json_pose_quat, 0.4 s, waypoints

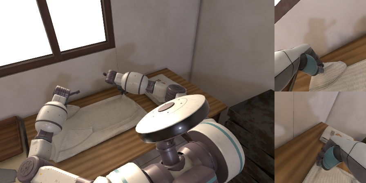R 963 -212 61, 17 0 -99, 13 -99 2, 0, tips 21 45 154, 31 61 154, 6 61 154. L 997 243 99, 15 2 -99, -98 -13 -15, 0, tips 23 -50 154, 30 -66 156, 8 -61 155. Base. Camera -186 318 962, 71 -40 -58, -52 -86 -3
{"right": {"position": [0.963, -0.212, 0.061], "rotation": [0.005, 0.994, 0.064, 0.085], "gripper": 0.000, "thumb": [0.021, 0.045, 0.154], "index": [0.031, 0.061, 0.154], "middle": [0.006, 0.061, 0.154]}, "left": {"position": [0.997, 0.243, 0.099], "rotation": [0.058, -0.749, 0.658, -0.049], "gripper": 0.000, "thumb": [0.023, -0.050, 0.154], "index": [0.030, -0.066, 0.156], "middle": [0.008, -0.061, 0.155]}, "base": [0.000, 0.000, 0.000]}

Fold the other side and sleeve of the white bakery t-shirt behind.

{"right": {"position": [0.945, -0.213, 0.076], "rotation": [0.007, 0.990, 0.080, 0.119], "thumb": [0.025, 0.079, 0.139], "index": [0.028, 0.039, 0.144], "middle": [0.007, 0.053, 0.149]}, "left": {"position": [0.961, 0.241, 0.129], "rotation": [0.056, -0.747, 0.660, -0.050], "thumb": [0.026, -0.086, 0.138], "index": [0.029, -0.040, 0.144], "middle": [0.007, -0.050, 0.148]}, "base": [-0.001, 0.000, 0.000]}
